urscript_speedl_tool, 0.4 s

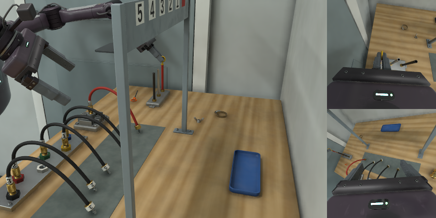R -213 210 627, 66 68 33, 14 33 -93, 110. L -12 329 1281, 68 71 -18, -25 0 -97, 4. Base. Camera 493, 0 40 91, 100 0 0

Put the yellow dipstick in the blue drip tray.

speedl(in_tool([0.000, 0.000, 0.000, 0.00, 0.00, 0.00]), a=5) # right
rq_move(0) # right
speedl(in_tool([0.096, 0.000, -0.095, 0.00, 0.00, 0.00]), a=5) # left
rq_move(255) # left
set_base([0.000, 0.000, 0.000])
